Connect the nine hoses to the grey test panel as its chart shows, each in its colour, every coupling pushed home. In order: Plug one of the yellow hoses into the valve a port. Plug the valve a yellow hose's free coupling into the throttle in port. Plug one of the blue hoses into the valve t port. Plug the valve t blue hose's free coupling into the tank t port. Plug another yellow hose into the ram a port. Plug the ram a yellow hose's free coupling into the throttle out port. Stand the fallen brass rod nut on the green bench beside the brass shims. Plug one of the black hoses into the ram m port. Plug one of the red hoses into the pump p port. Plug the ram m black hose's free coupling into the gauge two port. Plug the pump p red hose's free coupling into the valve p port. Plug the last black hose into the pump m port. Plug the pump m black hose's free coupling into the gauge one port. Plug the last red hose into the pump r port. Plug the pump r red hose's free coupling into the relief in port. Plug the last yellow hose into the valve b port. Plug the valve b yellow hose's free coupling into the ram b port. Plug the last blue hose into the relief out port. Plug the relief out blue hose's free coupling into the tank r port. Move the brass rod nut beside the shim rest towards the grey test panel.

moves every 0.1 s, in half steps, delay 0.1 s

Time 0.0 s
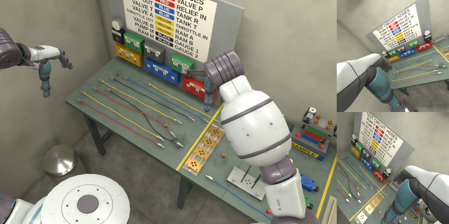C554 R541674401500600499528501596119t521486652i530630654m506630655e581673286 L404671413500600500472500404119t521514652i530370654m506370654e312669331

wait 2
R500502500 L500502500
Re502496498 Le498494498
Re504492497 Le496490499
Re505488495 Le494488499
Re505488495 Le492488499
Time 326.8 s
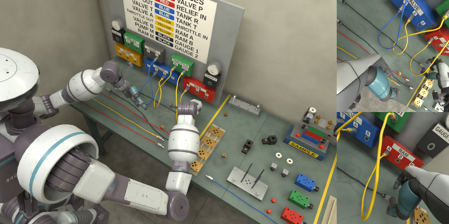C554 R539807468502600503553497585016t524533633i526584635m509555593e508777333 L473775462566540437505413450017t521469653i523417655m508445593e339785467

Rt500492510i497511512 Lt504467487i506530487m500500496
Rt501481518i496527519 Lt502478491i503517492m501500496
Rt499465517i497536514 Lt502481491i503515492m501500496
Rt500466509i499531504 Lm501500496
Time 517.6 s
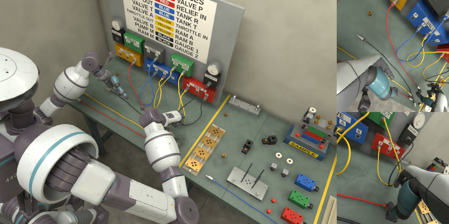C554 R512805449511599505586488550031t524522638i524593637m508554593e516766322 L446775480566541437505414450016t521467654i523417654m509446593e330794451

R499496492492488511500t500503498i500498499m500500499
R499496492494488511500t500494502i500499500m500500499
R499498492492488511500t500496500i500498500m501500500
R498498490492488511500t500501499m500500501
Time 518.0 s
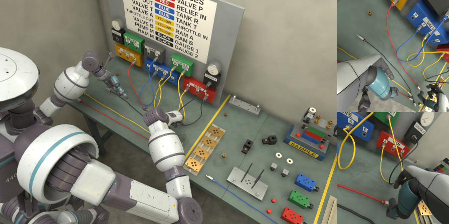C554 R511804447503600500581498558022t524528634i525586635m508554593e519762320 L446775480566541437505414450016t521467654i523417654m509446593e330794451

R499498492492488511500t500503499
R499498492492488511500t500505499
R499498492492488511500i500499500
R499498492494488511500t501508498i501492497m500500497
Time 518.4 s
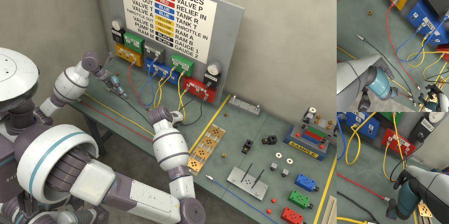C554 R510804445495600493576508565020t524529633i525584635m508554593e521759319 L446775480566541437505414450016t521467654i523417654m509446593e330794451

R499502492493490509500t500499500i500501500m500500499
R499514494495492507500t500500501i500501500
R499520496497496505500i499504501m500500501
Rt500501500m500500501
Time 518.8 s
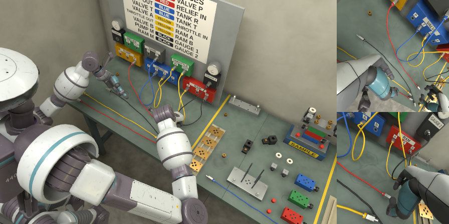C554 R510804443489599488570516570016t524532633i526582635m508554592e523757318 L446775480566541437505414450016t521467654i523417654m509446593e330794451

Rt500501500
hold
hold
R500502500
R502508500
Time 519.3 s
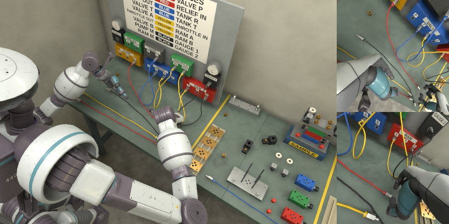C554 R510806442488599487569517570016t524533633i526583635m508554593e523757318 L446775480566541437505414450016t521467654i523417654m509446593e330794451

R502512500500502500500e502498498
R502512500
R502510500500502500500
R500512500500502502500
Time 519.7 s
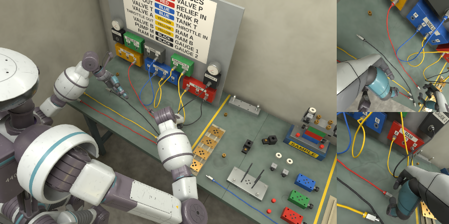C554 R510808442488599488570517570016t524533633i526583635m508554593e523757318 L446775480566541437505414450016t521467654i523417654m509446593e330794451

R500512500
R502512500
R500512500
R500512500
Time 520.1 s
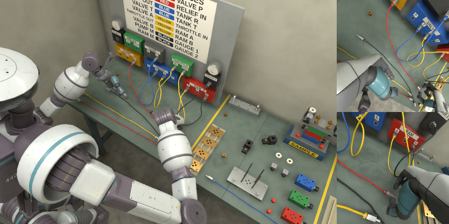C554 R510810442487598488570518569016t524533633i526583635m508554593e522758317 L446775480566541437505414450016t521467654i523417654m509446593e330794451

R500510500
R500510500
R500512500500502500500
R500512500
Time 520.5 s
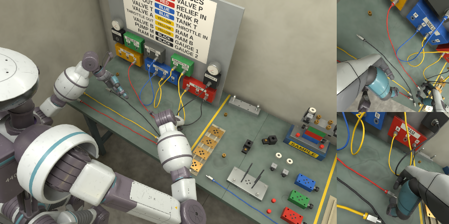C554 R510813442487598488570518569016t524533633i526583635m508554593e521759317 L446775480566541437505414450016t521467654i523417654m509446593e330794451

R502512500
R502512500
R500512500
R498512500
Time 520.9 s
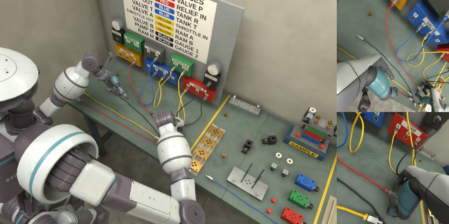C554 R510815442487598488571518568016t524533633i526583635m508554593e521760317 L446775480566541437505414450016t521467654i523417654m509446593e330794451

R500512500
R500498500i500501501
hold
hold
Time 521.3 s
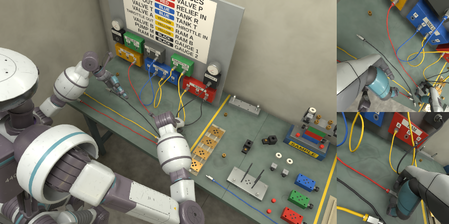C554 R510816442487598488571517568015t524533633i526583634m508554593e520760317 L446775480566541437505414450016t521467654i523417654m509446593e330794451

hold
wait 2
R498500500t500503500i500498501
Rt500505500i500495500
hold
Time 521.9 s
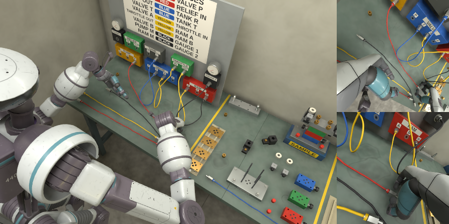C554 R510816442487598488571518568014t524534633i526583636m508554593e520760317 L446775480566541437505414450016t521467654i523417654m509446593e330794451

R500502500i501495500
Ri501495500
Rt500501500i501495500
Rt500502500i500495500
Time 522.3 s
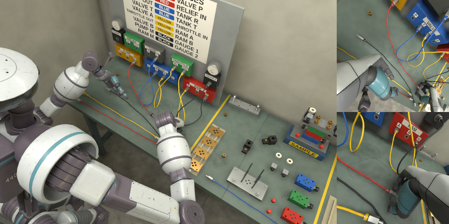C554 R510816442487598488571518568007t524538634i527577635m508554593e520760317 L446775480566541437505414450016t521467654i523417654m509446593e330794451

Rt500503500i500495500
Rt500504500i501495500
Rt500501499i500499499
Rt501505497i501496497m500500497
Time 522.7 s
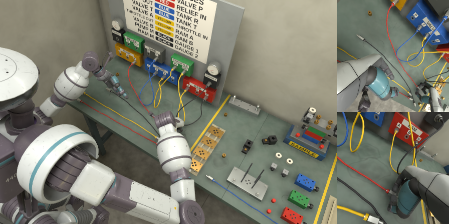C554 R510816442487598488571518568003t524540634i527572636m508554593e520760317 L446775480566541437505414450016t521467654i523417654m509446593e330794451

Rt501508495i501492495m500499496
Rt501509496
Rt501510496i502490496m500500496
Rm500500496
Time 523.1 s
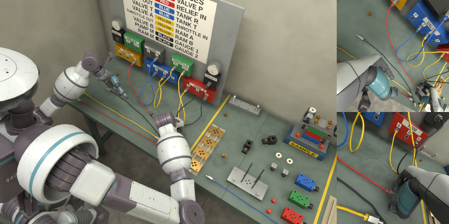C554 R510816442487598488571518568001t524540633i527571635m509553589e520760317 L446775480566541437505414450016t521467654i523417654m509446593e330794451

Rt501511496m500500496
Rm500500496
hold
Rm500500496
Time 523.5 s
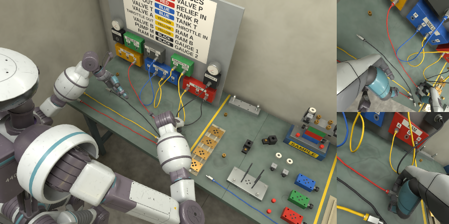C554 R510816442487598488571518568001t524541633i528571635m509554584e520760317 L446775480566541437505414450016t521467654i523417654m509446593e330794451

hold
R500494500m500501497
R500480498
R492470491504496497500
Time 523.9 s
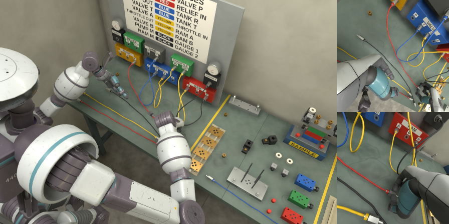C554 R510815442487598488571518568001t524541633i528571636m509554580e520760317 L446775480566541437505414450016t521467654i523417654m509446593e330794451

R480472477507488495500t502510495m500501499
R466478467511482494500
R456484469515478494500
R448484478515476494500
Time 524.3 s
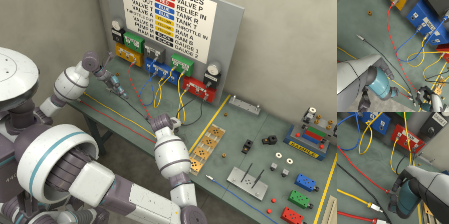C554 R505810438492599493564510576002t524541633i528571636m509556579e522756310 L446775480566541437505414450016t521467654i523417654m509446593e330794451

R442476495515476494500
R437466514515476494500
R436460529515476494500e500506510
R437456536515478494500e500512522
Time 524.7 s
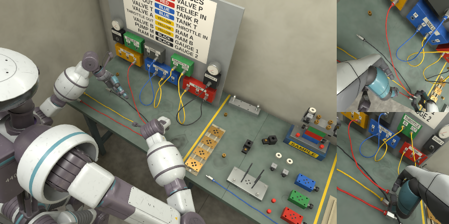C554 R493804438498600504550498587002t524541633i528571636m509556579e521754304 L446775480566541437505414450016t521467654i523417654m509446593e330794451

R439454538515480494500e497518529
R437458538513480494500e495522533
R440456540513478494500
R444458541515478494500 L507502495e497498505
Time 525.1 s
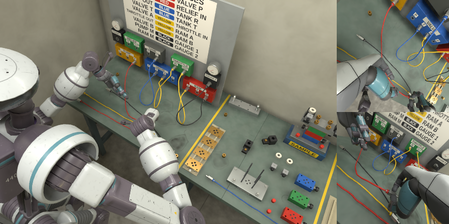C554 R480794447502599515536486592002t524541633i528571636m509556579e520758310 L446775480566541437505414450016t521467654i523417654m509446593e330794451

R454464544515476494500 L521510482e490492514
R467470546517476493500 L538518470e484484525
R481476546517476493500 L552524457e490484526
R492486540515478495500 L554526455e509498507
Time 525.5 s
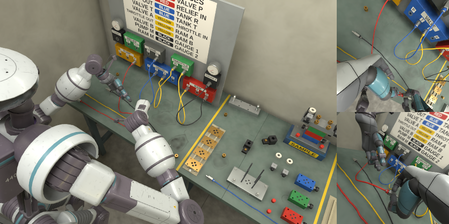C554 R471787456503597525520475595002t524541633i528571636m509556579e520761317 L451777477566541437505414450016t521467654i523417654m509446593e329792454

R501492532512482496500 L543520465
R507496521508488497500 L529512477
R506500509 L513506490
R500502502502498502500
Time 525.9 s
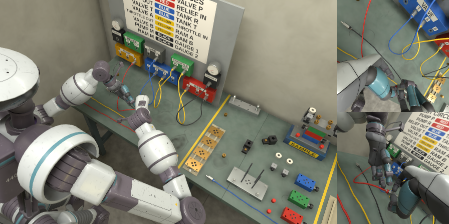C554 R471785463503594534506466594002t524541633i528571636m509556579e521760320 L460781469566541437505414450016t521467654i523417654m509446593e332793455

L498500498
hold
hold
hold
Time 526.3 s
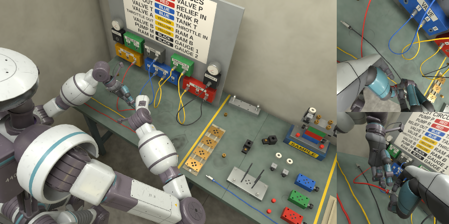C554 R470785463502594534506466594002t524541633i528571636m509556579e521759319 L460781469566541437505414450016t521467654i523417654m509446593e332793454

hold
R500502500
hold
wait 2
L504502497496498499500
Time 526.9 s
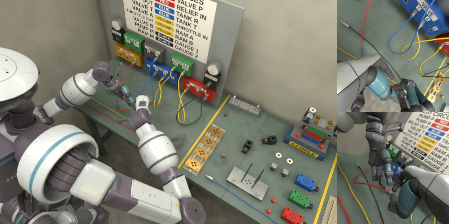C554 R471785463502594534506466594002t524541633i528571636m509556579e521759319 L460781469566541437505414450016t521467654i523417654m509446593e332793454

L506506497489498496500
L507508495485498494500
L507506495485496494500
L513508490485496494500
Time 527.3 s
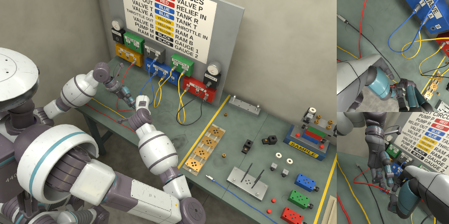C554 R471785463502594534506466594002t524541633i528571636m509556579e521759319 L461782468568534435503410457016t521467654i523417654m509446593e332794452

L516510487485498496500
L518508483491498497500
L518506483
L510506488
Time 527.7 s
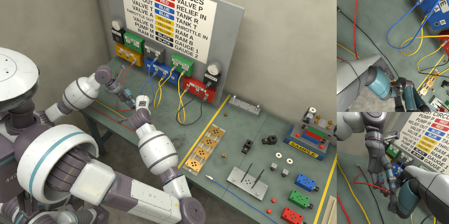C554 R471785463502594534506466594002t524541633i528571636m509556579e521759319 L465783465570526434502407464016t521467654i523417654m509446593e334796447

L504502497
hold
hold
Lt500496499
Lt500493500i500503501
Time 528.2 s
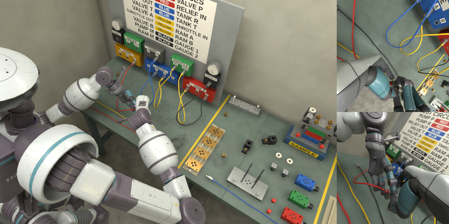C554 R471785463502594534506466594002t524541633i528571636m509556579e521759319 L466784464570527434502407464015t521467654i523417654m509446593e335797446

hold
Lt500496500i500505500
Lt500500499i501507500
Li501507500
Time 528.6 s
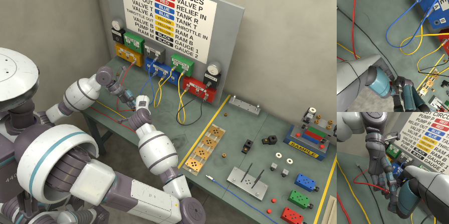C554 R471785463502594534506466594002t524541633i528571636m509556579e521759319 L466784464570527434502407464008t522462654i523421655m509446593e335797446

Lt500501500i501506500
Lt500501500i501507499
Lt500498500i500505499m500500499
Lt501490497i502511496m500500497
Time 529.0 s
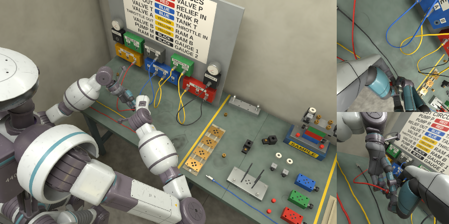C554 R471785463502594534506466594002t524541633i528571636m509556579e521759319 L466784464570527434502407464006t521463653i524428655m509446593e335797447

Lt502482495i503518493m500501496
Rt503510496 Lt502478493i504522491m500500496
Lm500500496
Lt502479493i504522491m500500496
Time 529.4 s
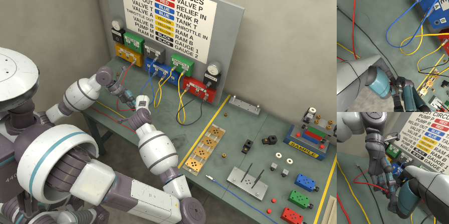C554 R471785463502594534506466594002t525541633i528571636m509556579e521759319 L466784464570527434502407464002t522460652i524430655m509446589e335797446

Lm500500496
Lm500500496
Lm500500496
Rt502508497i501493496
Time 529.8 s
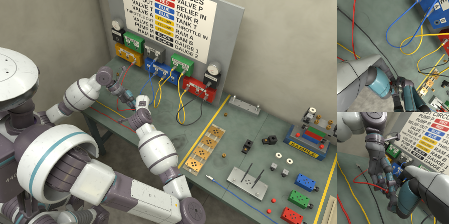C554 R471785463502594534506466594002t525541633i528571636m509556579e521759319 L466784464570527434502407464002t522460652i524429655m509446584e335797446

Rt500503499i500497499 Lm500500497
R500500500500502500500t500499500i500501500
Lm500499498
R500502500500500500500t500499500i500501500
